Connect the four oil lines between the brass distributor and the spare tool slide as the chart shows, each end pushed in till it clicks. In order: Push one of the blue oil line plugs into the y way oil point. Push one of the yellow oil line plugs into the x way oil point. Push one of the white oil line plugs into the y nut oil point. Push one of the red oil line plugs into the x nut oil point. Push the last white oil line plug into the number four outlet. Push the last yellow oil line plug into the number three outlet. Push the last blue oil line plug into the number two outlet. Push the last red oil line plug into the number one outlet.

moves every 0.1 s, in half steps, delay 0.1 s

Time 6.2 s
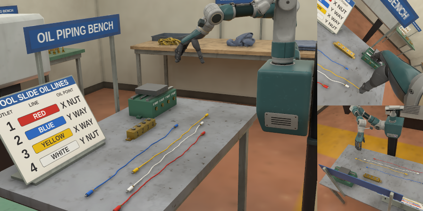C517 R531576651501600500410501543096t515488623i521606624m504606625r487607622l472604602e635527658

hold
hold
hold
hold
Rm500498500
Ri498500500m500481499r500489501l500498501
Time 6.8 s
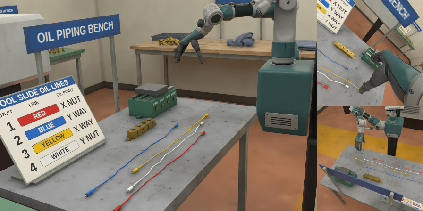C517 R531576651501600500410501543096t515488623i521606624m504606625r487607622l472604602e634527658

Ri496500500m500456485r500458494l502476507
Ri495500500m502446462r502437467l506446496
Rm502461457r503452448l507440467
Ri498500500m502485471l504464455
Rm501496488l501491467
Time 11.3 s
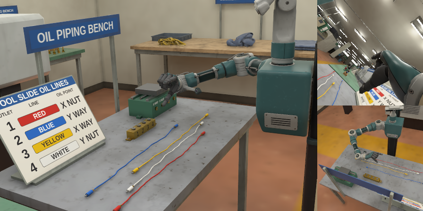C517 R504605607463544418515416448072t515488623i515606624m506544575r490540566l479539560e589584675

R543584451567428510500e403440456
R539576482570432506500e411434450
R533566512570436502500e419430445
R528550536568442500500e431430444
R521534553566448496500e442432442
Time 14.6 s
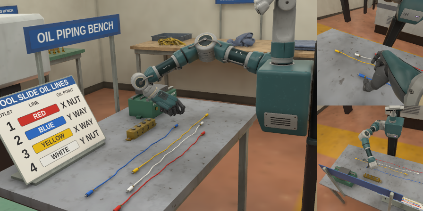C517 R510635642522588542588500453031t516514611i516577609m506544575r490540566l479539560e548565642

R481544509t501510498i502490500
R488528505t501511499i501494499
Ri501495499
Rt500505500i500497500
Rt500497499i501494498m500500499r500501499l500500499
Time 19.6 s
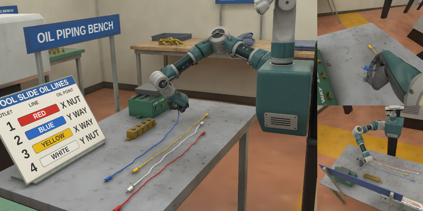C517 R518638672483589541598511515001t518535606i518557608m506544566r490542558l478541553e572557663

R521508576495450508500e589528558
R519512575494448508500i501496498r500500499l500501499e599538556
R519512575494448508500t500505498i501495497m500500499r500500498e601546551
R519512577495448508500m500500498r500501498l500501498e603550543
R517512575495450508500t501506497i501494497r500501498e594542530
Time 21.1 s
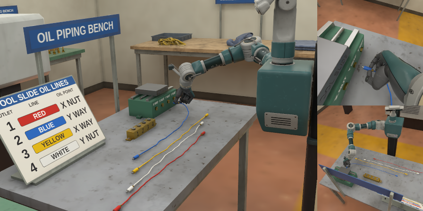C517 R518644706452588502552527581001t518535606i518557608m506545564r490543557l478542552e606570679

R490498501
R484496503
R484496505502502500500
R488496505
R490496503
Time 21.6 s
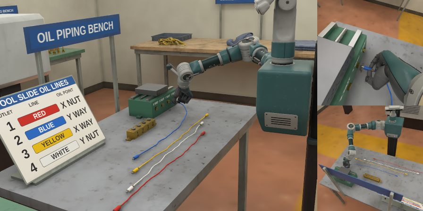C517 R515643707452588503553526581001t518535606i519557607m506544565r490542558l479541553e603570678

R492496501
R492498501
R494498502
Rm500500501
R496498498t502504498i501496498
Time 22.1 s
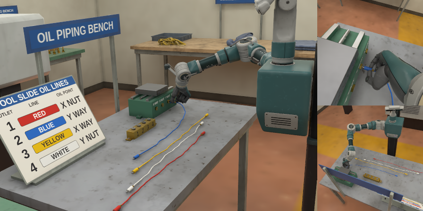C517 R513643708452588503553526580001t517535606i519557607m506544565r490542558l479541553e601570678

Rt502505498i501495498m500501499r500501499l500501499
Rt502506498m500501498r500501498
Rt502508496i502492496
R494498500t503515492i503486492m500500501r499500500
R490498501t503521487i504480486m500500501
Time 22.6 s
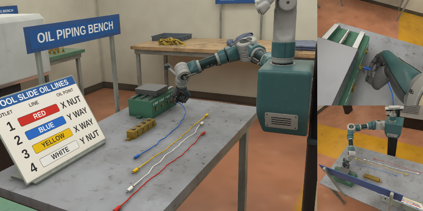C517 R513643708452588503553526580000t518536606i519557607m506545564r490543557l478542552e601570678

R488498501m500500499r500500499
R486498503t504521487l500500499
R486496505
R484496505
R482496507
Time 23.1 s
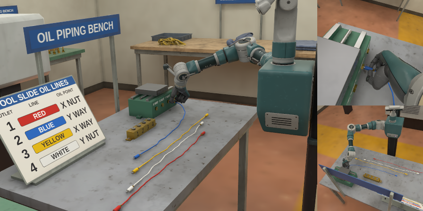C517 R512643709452588503554526580000t516537605i519557608m506545563r490543556l478542551e599571677

R482496505
hold
hold
R488496501t503516491i503484490
R492496501t501506497i501494497
R496498500t500499500i499500500
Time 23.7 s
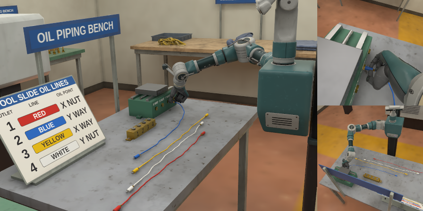C517 R511643709452588503554526580000t515537605i519557608m506545563r490543556l478542551e598571677

R500498498t501498500i500501500
R502494496t501498501i500502500
R506488494t501497502i500502500
R510478497t500496501i499503500
R514470499t500498499i499503499
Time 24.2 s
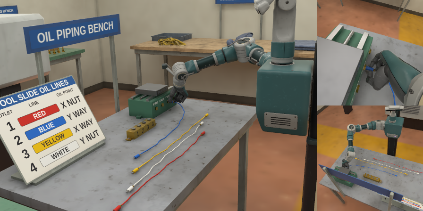C517 R510642709452588503553526581004t516533606i518561608m506545563r490543556l478542551e599570678

R520462499m500499503r500499502l500499501
R524456498500504500500t501499500m500499506r500499504l500500503
R535454486502516498500m500500506l500499503
R544458473504532496500t502499501m500500506r500499506l501498505e508480499
R545476457506548494500m500500505r500499505l501498504e488482495
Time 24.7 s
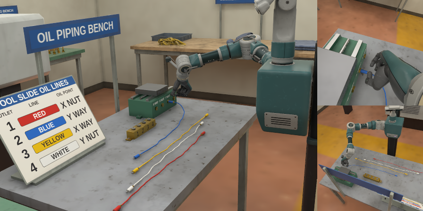C517 R517632708453588507559525577008t516531606i518563607m506544569r490542560l478541554e606566678

R543492449508560493500m500499503r500499505l500500503e466486492
R541504447509566491500m500500502r500500502l500500502e453490489
R539506448509566491500r500500501
R539508448509566491500l501500501
R541512447507566490500
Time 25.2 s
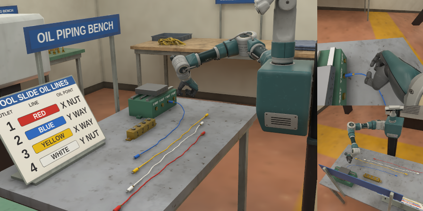C517 R528631697470589534591516539008t518530606i518564607m507543574r490540566l478539559e596564676

R541516447505566488500
R539518448503566488500
R539524448503566488500e461508487
R539532448501566488500e463508488
R539536450501566488500e472518492
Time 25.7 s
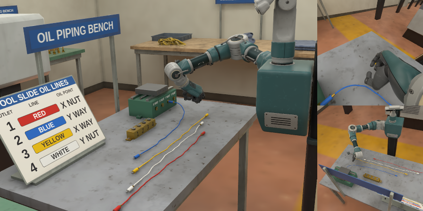C517 R540636686502589546598506484008t518530606i518564607m507544574r490540566l479539559e587566673

R537540454499562488500e480530497
R526528470499540492500
hold
hold
hold
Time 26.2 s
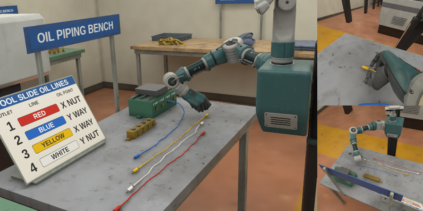C517 R546642678523588541587500451008t518530606i518564607m507544574r490540566l479539559e584570673

hold
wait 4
R512514501500502500500
R524530502500506500500
R528538502500506500500
R524536500500504502500
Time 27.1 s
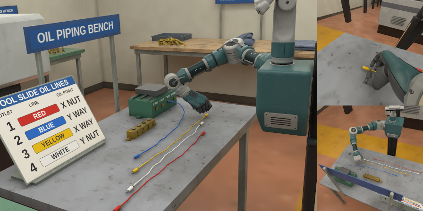C517 R549646679524588540586500449008t518530606i518564607m507544574r490540566l479539559e587572674

R516528499500504502500
R510522499
R502520498
R500518498
R500510498
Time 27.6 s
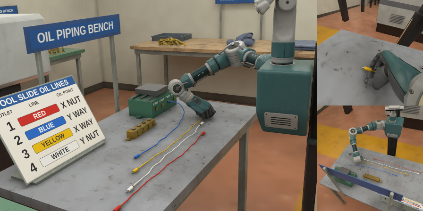C517 R552653679525588540585500447008t518530606i518564607m506544574r490540566l479539559e587575674

hold
R502504498i500500501
hold
Rt499499501
Rt499505500i500496501
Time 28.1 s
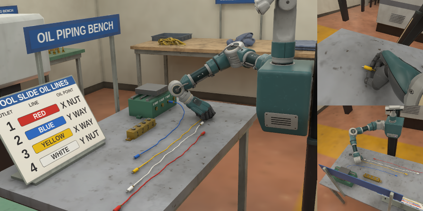C517 R552653679524589540585500447008t518531606i518563607m506544574r490540566l479539559e587575674

hold
Ri500496500
Ri500496500
Rt500500501i500500501
Rt500499500i500498500
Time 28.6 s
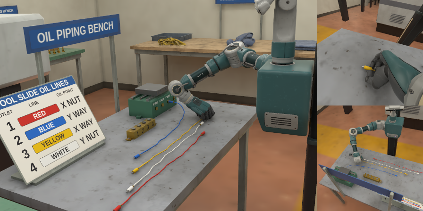C517 R552653679524589540585500447001t518535606i518559607m507544574r490540566l479539559e587576674

Rt500503498i501495498m500500497r500500497l500500498
Rt500505497i501493497
Rm500500497r500500497l501500497
Rt500505498m500500497r500500497
Rm500500497l501501498
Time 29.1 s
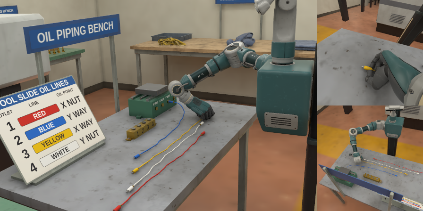C517 R552653679524589540585500447000t518535605i519557606m507544570r490540562l479539556e587576674

Rt500506498m500500497r500500497l500500498
hold
Ri501494498m500500497r500501497l500500498
R502494498
R500484498m500500497r500501498l500501498
R496476496500494500500t500505498i501495498m500501498
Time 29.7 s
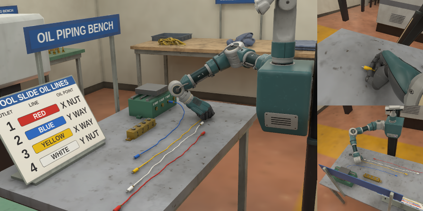C517 R552653679524589540585500447000t518535605i519557607m507544565r490541558l479540553e588575674

R490472495502488502500t500502499i500497499r499501499l500501499
R474468494502472504500i500498499m500501500l500501500
R460462493501458508500m500500501r500501501l500500501
R452458493499448508500m500500502
R454458495499448510500r500500501
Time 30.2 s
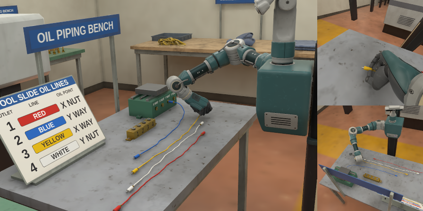C517 R545645679511589544594504467001t518535606i518557608m507545564r490542557l478541552e586570673

R452462495501448510500
R452468495501448510500e496472494
R448480495499446508500e496476494
R448490495497446508500
R446502495495448508500
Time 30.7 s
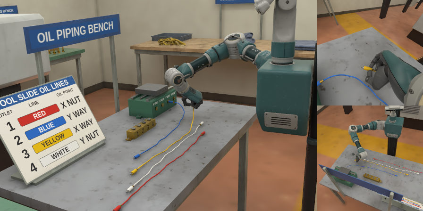C517 R532638678484589542598512513001t517535606i518557607m507545565r490542558l478541553e585564672

R444506496494448508500
R444510496494448508500i501497498l501500501
R444510496494448508500t501503499i501496498l501500500
R444508496495448508500t501504499m500500499r500500499
R444508498495448508500t501505498i501495498m500500498r500501498l500501498
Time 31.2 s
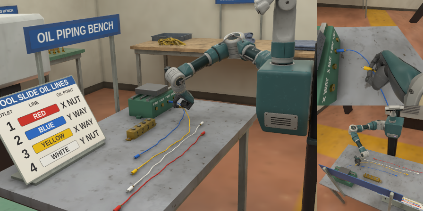C517 R516640677462589524582520554001t518535606i519557607m507545565r490542558l479541553e585564672

R448508503495452508500t501506497i501495497
R451508509496460506500i501494497
R455506515496468504500
R461506518496476502500t501507497e492504497
R475502512498486502500i501494497
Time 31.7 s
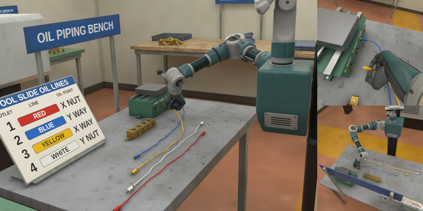C517 R503643679453588505556526578000t518535606i519557607m507545563r490543556l478542551e586566672

Rt500506498m500500499
Rt500505498i500495498
Rt500502499i500497499
Rm500500502r500500501l500499501
hold
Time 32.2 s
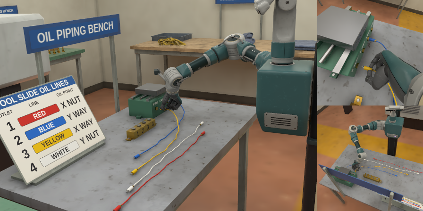C517 R501643680452588503553527580001t518535606i519557608m507545563r490543556l478542551e585566672

R496500500m500500502r500499502l501499502
R490500503
R488500503
R490498501
R492496501
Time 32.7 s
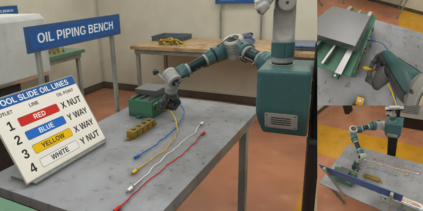C517 R499643681452588503553527580001t518535606i519557608m507545565r490542558l479541553e584566672

R492496501
R494498500
Rt501504499m500500501
Ri500496498
Rt501505498i501495497m500500499r500501499l500501499
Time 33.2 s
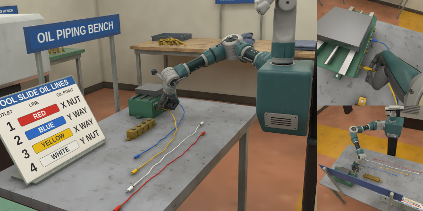C517 R498643681452588503553526580001t517535606i519557608m507545565r490542559l479541553e583566671

Rt501506498m500500498r500501498
R498498500t502511495i502490495m500500499r500500499
R494498502t503518490i503484490
R490498503t504521487i505481486
R488498503m500500499r499501499l500500499
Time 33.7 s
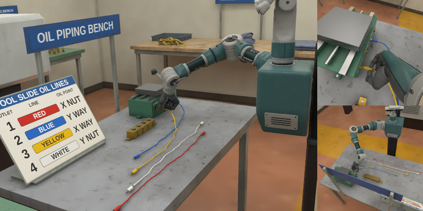C517 R497643682452588503553526580000t517536606i519557608m507545564r490542557l478541552e582567671

R486498503i504480485
R484498505
R482496507r500500499
R482494507500500502500
R486494505
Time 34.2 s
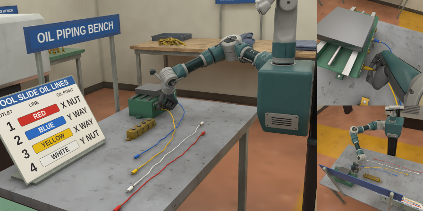C517 R495643682453588503554526580000t516537605i519557608m507545563r490543556l478541551e581567670

hold
hold
hold
R490496503t502511495i502489494
R494496502t501500500i500499500
R498496500t501499500i500501500
